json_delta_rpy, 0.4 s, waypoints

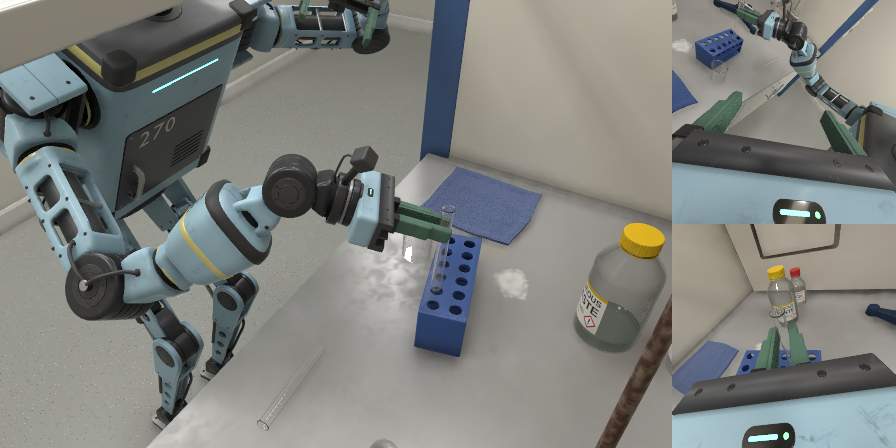R 726 -117 190, 86 43 -28, 45 -89 0, 15. L 390 154 321, 32 -84 -44, -79 -49 36, 110. Camera 931 -702 672, -42 66 -62, 85 53 -1

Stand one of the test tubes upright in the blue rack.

{"right": {"position": {"x": 0.0, "y": 0.2, "z": -31.6}, "rotation": {"roll": -0.2, "pitch": 0.0, "yaw": 0.0}, "grip": 0.00}, "left": {"position": {"x": -0.1, "y": 0.0, "z": 0.0}}}
